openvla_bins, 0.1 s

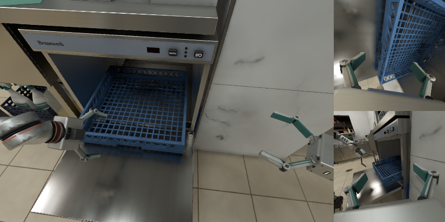R 300 63 466, -84 -38 39, 54 -70 47, 144. L -259 96 615, 35 19 92, 11 -98 16, 144. Camera 1061, 0 -63 -78

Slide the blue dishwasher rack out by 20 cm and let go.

128 128 128 128 128 128 255 129 124 119 128 128 128 254
